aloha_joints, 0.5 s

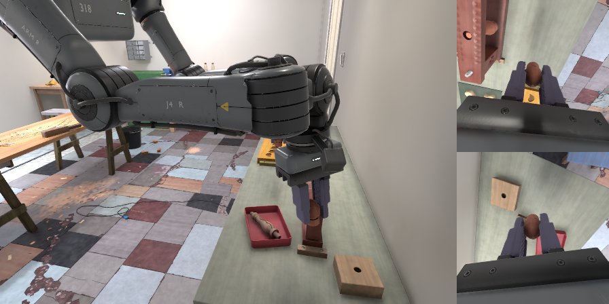R joints 37 6 7 60 -75 -88 -54, 612 -256 849, 15 0 -99, -85 -51 -13, 25. L joints 26 1 -31 80 49 -108 76, 530 120 846, 0 0 -100, -100 -9 0, 25. Torso joints 771. Base. Camera 570 -662 1123, -23 90 -38, 97 24 -3
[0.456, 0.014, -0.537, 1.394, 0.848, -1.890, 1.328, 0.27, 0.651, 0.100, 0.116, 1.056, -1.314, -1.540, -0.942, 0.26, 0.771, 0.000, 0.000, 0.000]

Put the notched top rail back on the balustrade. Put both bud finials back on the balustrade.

[0.761, -0.104, -0.376, 0.920, 1.114, -1.776, 1.900, 0.00, 0.828, -0.061, 0.108, 0.806, -1.205, -1.693, -1.563, 0.00, 0.771, 0.000, 0.000, 0.000]
